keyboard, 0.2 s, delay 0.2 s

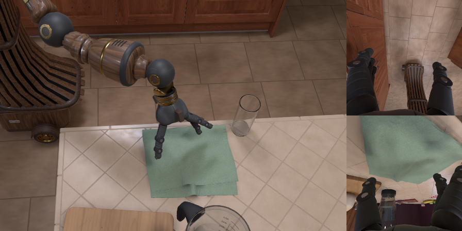R 85 1066 604, 27 88 -38, 82 0 58, 126, tips 0 -75 145, 23 103 129, 0 74 147, -23 102 130. L 93 1062 1633, 0 100 0, 10 0 -100, 126, tips 0 76 145, 23 -74 147, 0 -74 147, -23 -74 147. Camera 2036, 5 84 55, 100 -6 0

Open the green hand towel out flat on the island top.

R> a3 f22 s1 x10 thumb 0 2 0 middle 0 -2 0 L> s2
